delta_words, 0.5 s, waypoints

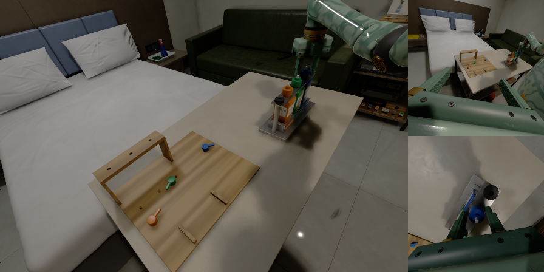R 346 338 684, 0 100 1, 100 0 4, 43. L -18 84 -228, -25 35 90, 97 6 25, 110. Base. Camera 509, -8 67 74, 99 12 0

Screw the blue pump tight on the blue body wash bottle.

R down 1 ccw 12 L right 0 B500500500
